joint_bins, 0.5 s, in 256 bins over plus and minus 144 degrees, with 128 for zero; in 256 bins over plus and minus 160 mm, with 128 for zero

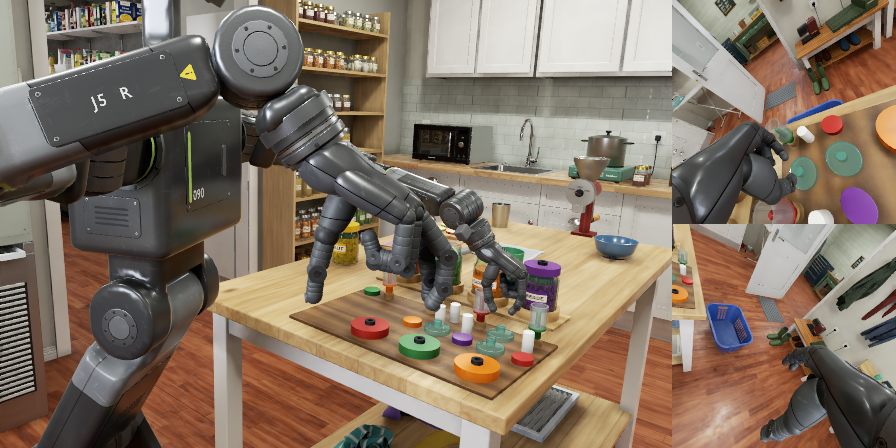R joints 77 82 -56 115 86 -74 18, 417 -364 315, 0 0 -100, 97 26 0, 91, tips 15 -6 124, 24 100 125, 6 100 125, -10 41 66, -21 39 60. L joints 66 52 -79 83 57 -48 34, 578 305 75, -1 -1 -100, -99 10 1, 11, tips 15 -28 123, 16 -64 124, 6 -43 74, -10 -40 66, -22 -39 59. Torso joints 390. Base. Camera 497 -830 480, -24 95 -21, 97 25 3

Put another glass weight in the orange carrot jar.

128 128 128 128 128 128 128 242 128 128 128 128 128 128 128 128 128 128 128 128 128 128 128 128 128 128 128 128 128 128 45 127 142 132 126 114 132 128 128 131 128 128 129 128 128 129 128 128 128 128
